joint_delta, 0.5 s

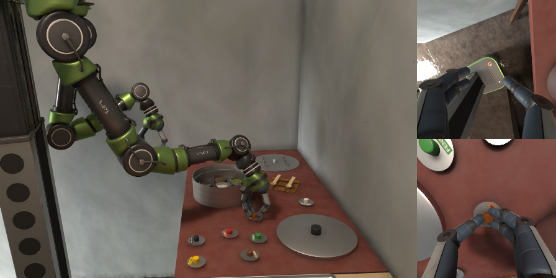R joints -11 18 72 -36 -71 -114, 614 -176 827, 0 0 -100, -67 74 0, 6, tips 0 -12 145, 12 12 146, -12 11 146. L joints 12 -23 140 21 -95 139, 313 249 963, -14 11 -98, 81 -56 -18, 58, tips 0 38 145, 12 -37 147, -12 -37 147. Torso joints 691. Base. Camera 196 -1204 1448, 23 92 -30, 97 -26 -3

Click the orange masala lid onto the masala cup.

R447490665488317488494t500513494i500488495m500488495 L500500500500500500501t500500500i500500500m500500500
